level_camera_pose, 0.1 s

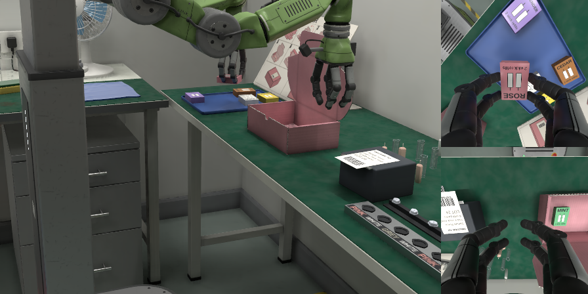R 265 369 1429, 0 100 0, -39 0 92, 21, tips 19 -19 147, 18 18 146, -18 18 147, -18 -18 146. L 44 429 1940, 1 100 1, 35 -1 94, 40, tips 19 27 146, 18 -28 146, -18 -28 146, -18 28 146. Base. Camera 1281, 1 32 95, 100 -2 0
R566592607500600500461500592021t500500500i500500500m500500500r500500500 L511607735501600501535499594040t500500500i500500500m500500500r500500500 B500500500

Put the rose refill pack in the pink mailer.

L518607723500600499512501599025t500485496i500522493m500522493r500478493
